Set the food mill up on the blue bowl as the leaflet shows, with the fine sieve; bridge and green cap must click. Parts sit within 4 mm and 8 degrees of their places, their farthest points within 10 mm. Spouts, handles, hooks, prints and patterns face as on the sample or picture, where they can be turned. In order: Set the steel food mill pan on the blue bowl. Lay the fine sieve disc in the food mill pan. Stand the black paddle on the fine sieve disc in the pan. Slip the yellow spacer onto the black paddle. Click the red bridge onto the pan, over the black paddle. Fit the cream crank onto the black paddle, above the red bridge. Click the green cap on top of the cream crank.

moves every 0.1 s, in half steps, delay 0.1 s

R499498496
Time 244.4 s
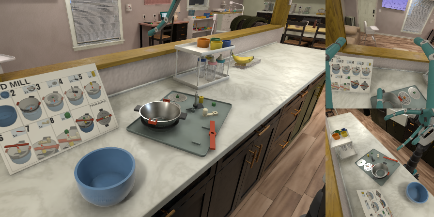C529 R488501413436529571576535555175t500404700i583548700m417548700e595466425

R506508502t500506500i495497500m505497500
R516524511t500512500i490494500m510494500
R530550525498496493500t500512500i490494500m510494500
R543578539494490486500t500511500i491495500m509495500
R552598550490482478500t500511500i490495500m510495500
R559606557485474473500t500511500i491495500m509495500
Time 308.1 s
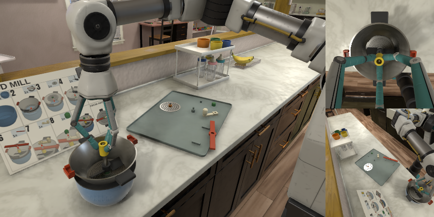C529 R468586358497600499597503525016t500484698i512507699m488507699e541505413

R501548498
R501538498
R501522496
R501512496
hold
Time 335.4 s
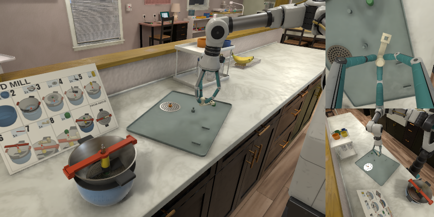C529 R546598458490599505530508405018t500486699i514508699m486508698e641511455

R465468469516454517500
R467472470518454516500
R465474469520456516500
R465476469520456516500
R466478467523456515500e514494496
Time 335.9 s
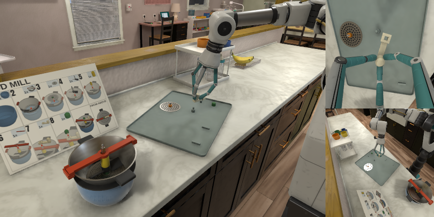C529 R539593453478597511553522418018t500486699i514508699m486508698e643510455

R466478467523456515500
R466480465525456514500
R466482465525458514500
R466482465528458512500
R464484465528458512500
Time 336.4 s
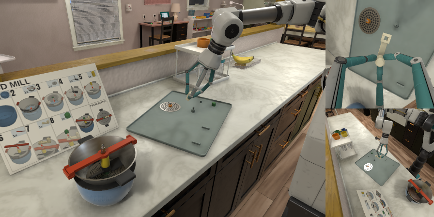C529 R531589448464592518571539442018t500486699i514508699m486508698e643509454

R465484463530458511500
R465486463530460511500
R465486463531460509500
R465486463531460507500e485486500
R466486461534460506500
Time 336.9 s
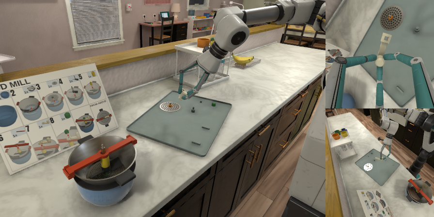C529 R523586441451584524580554475018t500486699i514508699m486508698e640507454

R464486460534462504500
R464486458533462501500
R464486458532462497500
R462488458533460495500
R462488458533460493500i491495496m507496498
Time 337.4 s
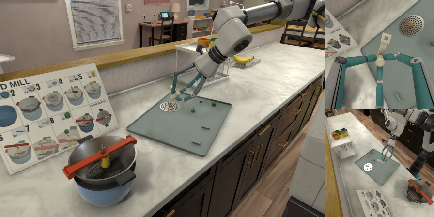C529 R517583435444578528582557506018t500486699i514508699m486508698e631502455

R463488456532460490500e449470496
R463488456531460488500e445462490
R463488456531462486500e441462489
R463488456529462486500e438462484
R463488454530462484500e440464485
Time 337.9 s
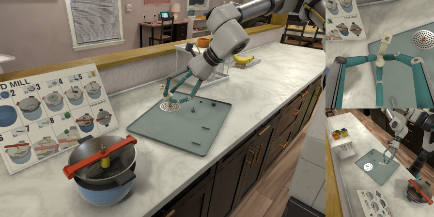C529 R509581426442576529579545542018t500486699i513508699m485508699e619495453

R463488454528460483500
R463488454526460481500
R463488454525460478500
R466488453524460476500
R465488455522460475500
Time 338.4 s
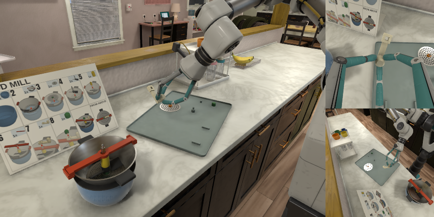C529 R502580417444578527569525568018t500486699i513508698m485508699e606488448

R465488455518460474500
R467486455516460473500e449474475
R467488455515460471500
R467488455513460470500
R469488456511460470500
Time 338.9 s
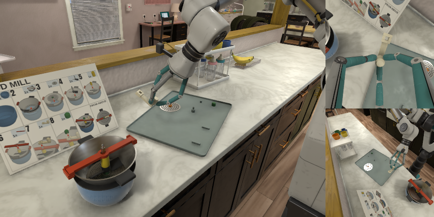C529 R496578409453585523550505586018t500486699i513508698m486508699e594482443

R469488456508460471500
R469488456508458471500
R470488454508456473500
R471488456506456473500i492494497m509497498
R473490457505458474500
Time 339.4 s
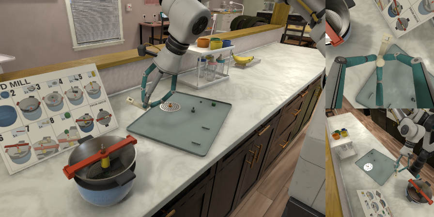C529 R491577401463591517527493596018t500486699i513508699m486508699e584483439

R480492467503470482500
hold
R495496488501492496500
hold
hold
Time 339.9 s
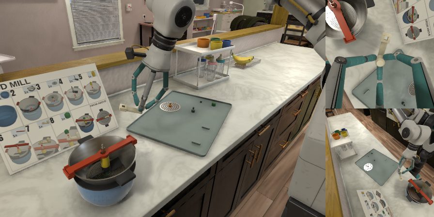C529 R489576396470594514510489599018t500485699i514507699m486508699e579484438

hold
R492496485500488492500
R484494470503474484500
R476492460502462478500
R472492454501456475500e447514476
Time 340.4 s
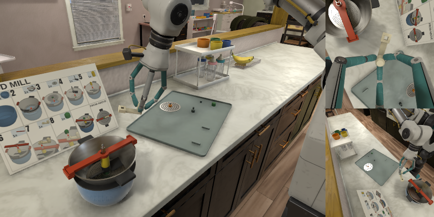C529 R487575393475596512499488599018t500485699i514507699m486508699e575485436

R472490452498456477500e447518476
R475490451498454477500
R472490446496454478500t500505499i491495497m508496497
R470490439496454478500
R464490423495458480500
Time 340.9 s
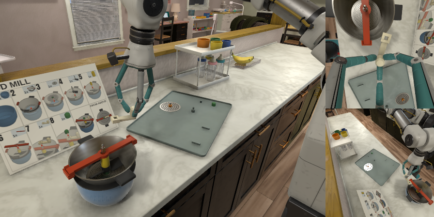C529 R483574384488599505467492594018t500485699i514507699m486508699e564489430

R461488412495462482500
R465492411496472486500
R471496421
R482498447499492498500
hold
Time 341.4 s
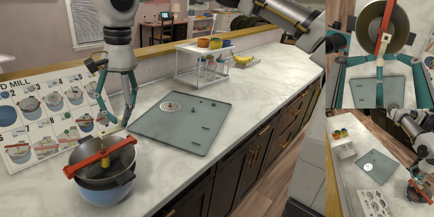C529 R477573368497600501450498586018t500485699i514507699m486508699e551492420

hold
hold
hold
hold
R499510498499498496500
R499522498500498492500
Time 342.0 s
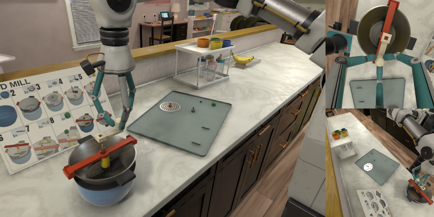C529 R477573367496600501450498586018t500485699i514507699m486508699e551492420

R497530497
R497530497e487516494
R499526498e492510498
R501524496e494508498
R501524496
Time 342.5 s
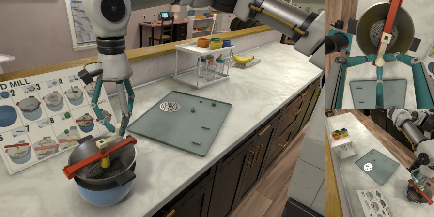C529 R477579367500600501449499586018t500485699i514507699m486508699e549495419

R501524496
hold
hold
hold
hold
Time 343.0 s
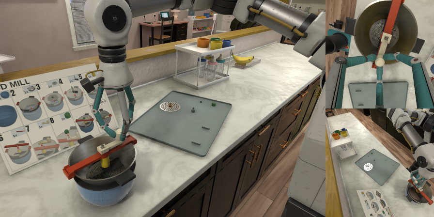C529 R477582367500600501449499586018t500485699i514507699m486508699e548496419

hold
hold
hold
R501500498
Ri492496497m507495497
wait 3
Rt500504499i494497498m506497498
Rt500501499i498499499m502499499
Rt500499500i501500500m499500500
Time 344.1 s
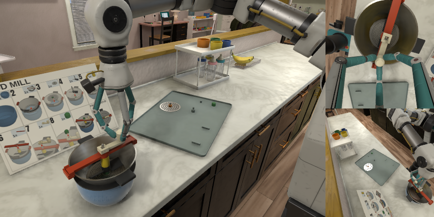C529 R477582367500600501449499586019t500485699i514508699m486507699e548497419

Rt500499500i501501500m499501500
Rt500498500i501501500m498501500
Rt500498500i502501500m498501500
Rt500495500i503502500m497502500
Ri502501500
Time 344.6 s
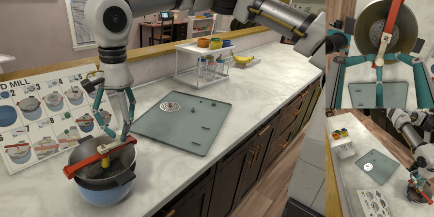C529 R477582367500600501449499586024t500482699i516509699m483509699e548497419

Ri502501500
Rt500499500
Rm500501500
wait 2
R499480496
R501462498
R504452507
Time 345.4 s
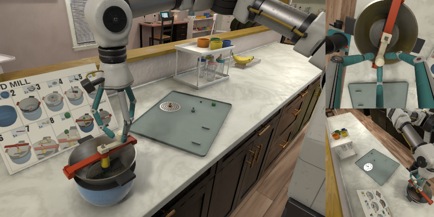C529 R477581367500600501449499586030t500478699i519511699m481511699e548496419

R509454526
R519466557
R529478587503502503500
R541492612509506511500
R550500623515510521500e599478575
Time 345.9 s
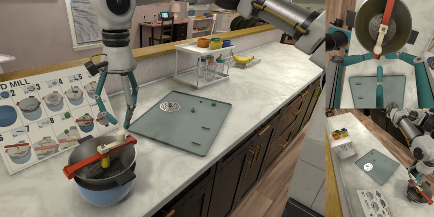C529 R480574379498600502450497586030t500478699i519511699m481511699e556493426

R553504617520514531500e611468570
R556506608523516536500e615466562
R555510597522518538500e614470554
R554512593522518540500
R555514589522518540500
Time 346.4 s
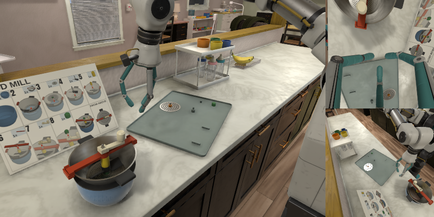C529 R488576401479597515461477589030t500478699i519511699m481511699e578487439

R558514588521516542500i501501501m499500501
R560514586521516543500
R563516585519516543500
R568518590517516542500e620518537
R573520594513518541500
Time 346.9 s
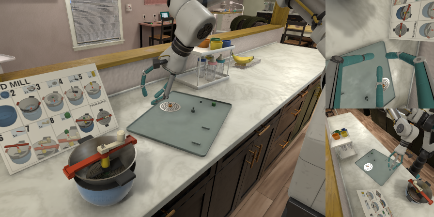C529 R498578420455584531481457588032t500478699i520511700m480511700e600487447

R579520602508518536500
R586520606502518530500
R591522610496520522500e667568521
R596522609490520514500e669568507
R594520606482520503500e662564495
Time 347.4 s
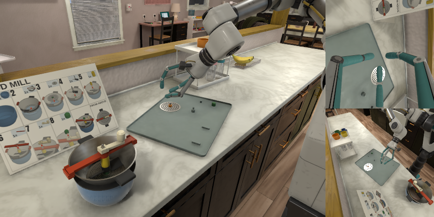C529 R513582442442572539501453588032t500478699i520511700m480511700e630498453

R595520603475520493500e645580490
R591520597470518483500
R585520589467518476500
R579518581465516471500
R574518574465516469500
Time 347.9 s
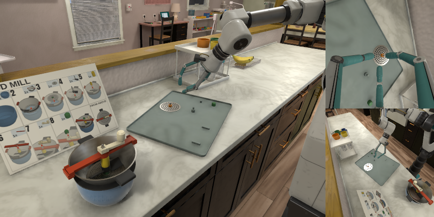C529 R531587462453582533510468594032t500478699i520511700m480511700e651509452

R576520570466518467500
R577522566466518465500e505524504
R577524564468518466500
R578528562468518466500
R582536563471518464500
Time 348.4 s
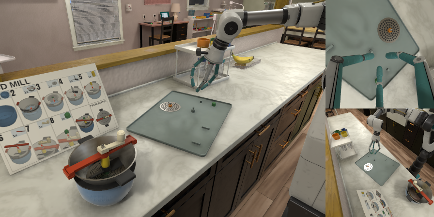C529 R549593476479597515518489598032t500478699i520511700m480511700e652513452

R584544564473518465500
R587558560478516469500
R584570556482512476500
R567574540488508484500e503536505
R547566526e505536504
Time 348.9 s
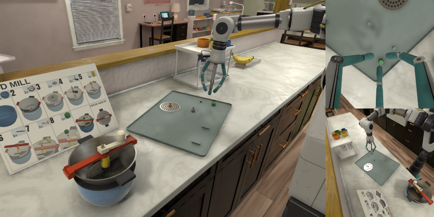C529 R566605488498600500526500597032t500478699i520511700m480511700e649517454

R524546511499502496500
hold
hold
hold
hold
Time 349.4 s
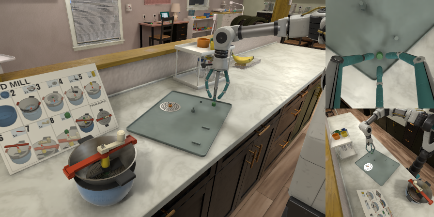C529 R569611489500600500527500596032t500478699i520511700m480511700e649520454

R501514496
R501532496
R501542496
R501542496
R501530498
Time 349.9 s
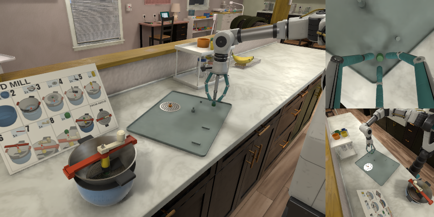C529 R569618489500600500527500596032t500478699i520511700m480511700e648521455

hold
R501506498
hold
hold
Rt500502500i497498500m503499500
Rt500505500i495497500m505498500
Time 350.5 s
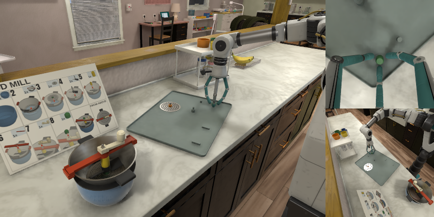C529 R569620490500600500527500596032t500478699i520511700m480511700e648522455

Ri495497500m505497500
Rt500505500i495497500m505497500
Rt500501500i498499499m502499499
Rt500505498i493496497m507496497
Rt500509497i488493495m512493495
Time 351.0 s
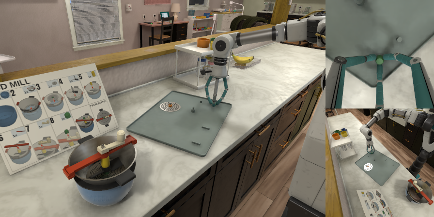C529 R569620490500600500527500596018t500484699i513508699m487508699e648522455

Rt500511497i486492495m514492495
R499496496
R499490496t500509497
R499484496
R501478496
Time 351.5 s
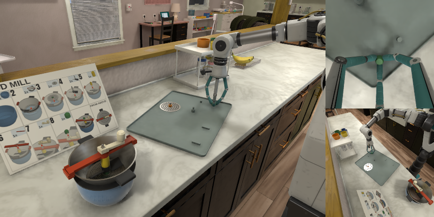C529 R569619489500600500527500596014t500486699i511507699m488507699e648522455

R501476496
hold
hold
hold
hold
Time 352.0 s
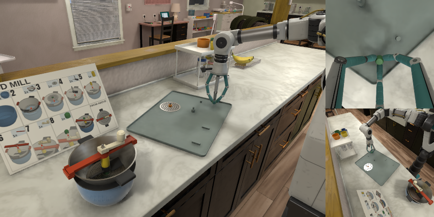C529 R569616489500600500527500596014t500486698i511507699m488507699e649522455

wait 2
R497476495
R494454492501500502500
R480422484505500506500
R465402471507500510500e517474490
R444394455511500518500e522470488
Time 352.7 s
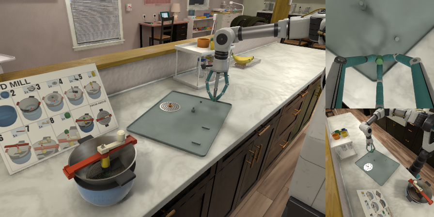C529 R568609488499600501527499596014t500486698i511507699m488507699e650519454

R430396440517500528500
R421410429521500535500
R415424421524500540500
R412436416525500543500
R409446413525500543500i489492495
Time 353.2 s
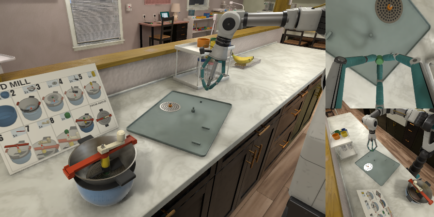C529 R553591478479597513528493596014t500486698i511507699m488507699e656516451

R407452411525498543500e512494493
R406460406525498543500
R406466400525498543500
R405470396523498542500
R404472393520500537500
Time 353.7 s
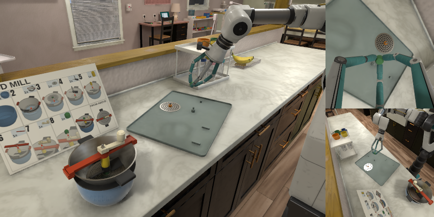C529 R533583461453583529531484594014t500485699i511507698m488507699e654514452

R401476390516500530500e414462523
R399478388510500522500
R400478386
R403478382501498504500
R405480381499500498500e338446499
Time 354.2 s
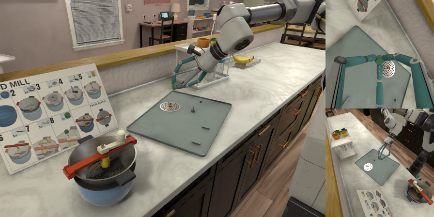C529 R513577441440571536533482592014t500485699i511507698m488507699e630505455

R405478381493500488500e332444485
R406478379489500480500e331446472
R409478382483500472500e340456462
R413478383479500465500e347466454
R419480385476500462500
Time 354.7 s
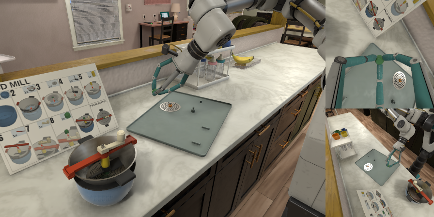C529 R494574416450581530531484594014t500485699i511507698m488507699e596494449

R421480385474498459500
R423482384473498457500i488493496m512491495
R425484385473498457500
R428486383473500457500
R430490382472500459500
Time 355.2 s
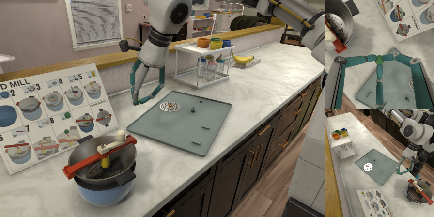C529 R482572393477596515527492596014t500485699i511507699m488506699e568494436

R432492376474500459500
R433496372477500464500
R436504369483500472500
R442514371487500480500
R456524394
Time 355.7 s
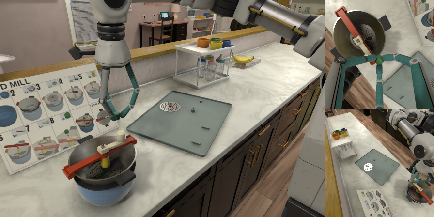C529 R470572368501600501527499596014t500485699i511507699m488506699e544501416

R470530423495500494500e452524442
R486526456e472514467
R494514477
hold
R501500496i489492495m513493495
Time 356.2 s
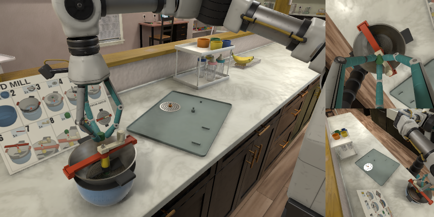C529 R467577358503600499527500596014t500485699i511507699m488506699e538503409

hold
hold
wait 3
R502498499
hold
hold
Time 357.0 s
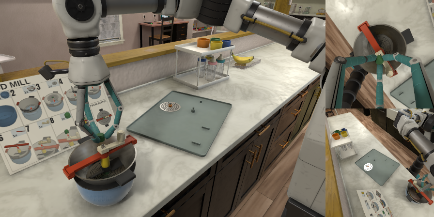C529 R467577358503600499527500596014t500485699i511506699m488507699e539503409

hold
R502510499502500499500
R502520499
R502526499
R502524499502500499500
R502520499
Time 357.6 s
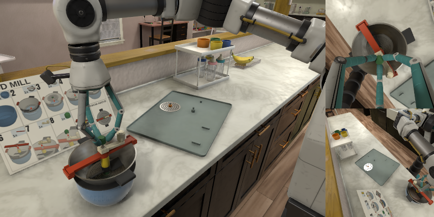C529 R467580358504600500527499596014t500485699i511506699m488507699e538505409

R501518498
R501512496
R501508498
Rm512491495
hold
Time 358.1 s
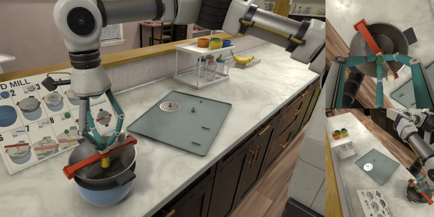C529 R467583358504600501527498596014t500485699i511506699m488506699e538506409

hold
R501502498t500512496i486490494m516490493
R501508498t500520493i476485489m525485488
R501512498t500523492i473483487m529483486
R501514498t500523491i473483486
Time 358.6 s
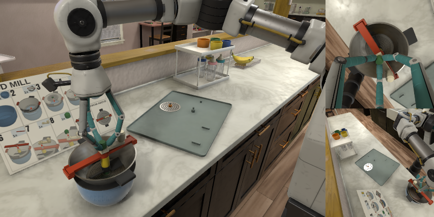C529 R467583358504600501527498596013t500486698i510506698m489506698e538506409

R501518498
R501522498m527482486
R501524498
R501528498
R501532498i473483487m528484487
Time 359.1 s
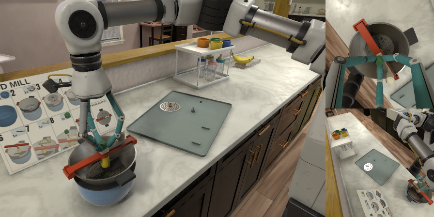C529 R467584358503600500527499596012t500486698i510506698m489506698e538507409

R501534498
hold
R500534500
hold
hold
R500526500
